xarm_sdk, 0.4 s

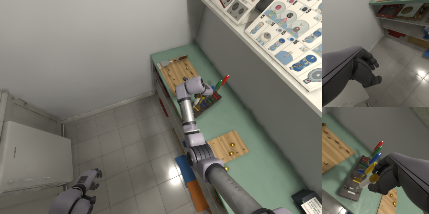R 600 -291 324, -1 0 -100, 41 -91 0, 31, tips 15 24 125, 23 71 126, 5 70 125, -11 40 63, -27 39 56. L 195 337 214, -21 0 -98, -98 4 21, 26, tips 15 -26 124, 22 -68 126, 5 -68 126, -11 -40 66, -27 -38 59. Base. Camera 221 -7 993, 44 -5 -90, -11 -99 0
right.set_servo_cartesian([599.8, -291.4, 324.3, -179.8, 0.3, 24.2])
right.set_gripper_position(279)
right.move_thumb(15.5, 23.7, 124.7)
right.move_index(22.6, 70.7, 125.8)
right.move_middle(5.0, 69.6, 125.4)
right.move_ring(-11.4, 40.1, 63.2)
right.move_little(-27.3, 38.8, 56.3)
left.set_servo_cartesian([194.7, 337.1, 213.8, 167.8, -0.7, -92.1])
left.set_gripper_position(234)
left.move_thumb(14.6, -26.2, 124.1)
left.move_index(22.3, -67.6, 125.6)
left.move_middle(5.0, -67.7, 125.6)
left.move_ring(-11.3, -39.8, 65.6)
left.move_little(-27.1, -37.8, 59.2)
base.move(0.0, 0.0, 0.0)

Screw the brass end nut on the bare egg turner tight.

right.set_servo_cartesian([599.9, -291.7, 324.3, -180.2, 0.2, 74.5])
right.set_gripper_position(281)
right.move_thumb(15.6, 22.9, 124.7)
right.move_index(22.4, 70.5, 125.8)
right.move_middle(5.0, 69.7, 125.3)
right.move_ring(-11.4, 40.3, 65.8)
right.move_little(-27.4, 37.8, 59.3)
left.set_servo_cartesian([194.8, 336.8, 213.7, 167.8, -0.7, -92.1])
left.set_gripper_position(236)
left.move_thumb(14.6, -26.1, 124.1)
left.move_index(22.5, -67.6, 125.6)
left.move_middle(5.0, -67.8, 125.6)
left.move_ring(-11.5, -39.9, 65.2)
left.move_little(-27.4, -37.9, 58.6)
base.move(-0.2, -0.2, 0.0)
